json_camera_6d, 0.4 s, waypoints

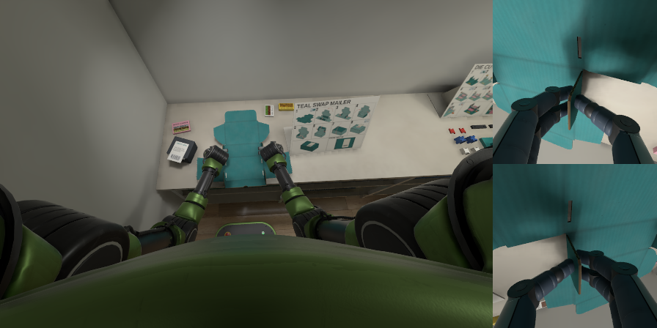R 92 -77 1033, -36 -10 93, -93 11 -35, 0, tips 0 -7 143, 12 7 145, -12 6 146. L -128 -62 1026, 28 -15 95, -96 3 29, 0, tips 0 6 144, 12 -8 146, -12 -7 147. Base. Camera 978, 0 -39 -92
{"right": {"position": [0.092, -0.077, 1.033], "rotation": [0.065, 0.990, 0.129, -0.932, 0.106, -0.347], "gripper": 0.000, "thumb": [0.000, -0.007, 0.143], "index": [0.012, 0.007, 0.145], "middle": [-0.012, 0.006, 0.146]}, "left": {"position": [-0.128, -0.062, 1.026], "rotation": [0.071, 0.989, 0.130, -0.958, 0.031, 0.286], "gripper": 0.000, "thumb": [0.000, 0.006, 0.144], "index": [0.012, -0.008, 0.146], "middle": [-0.012, -0.007, 0.147]}, "base": [0.000, 0.000, 0.000]}

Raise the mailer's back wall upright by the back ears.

{"right": {"position": [0.092, -0.064, 1.029], "rotation": [0.058, 0.936, 0.348, -0.924, 0.182, -0.336], "gripper": 0.000, "thumb": [0.000, 0.014, 0.132], "index": [0.012, -0.012, 0.136], "middle": [-0.012, -0.012, 0.137]}, "left": {"position": [-0.126, -0.049, 1.022], "rotation": [0.056, 0.935, 0.350, -0.961, -0.045, 0.274], "gripper": 0.000, "thumb": [0.000, -0.016, 0.131], "index": [0.012, 0.010, 0.137], "middle": [-0.012, 0.016, 0.134]}, "base": [0.000, 0.000, 0.000]}
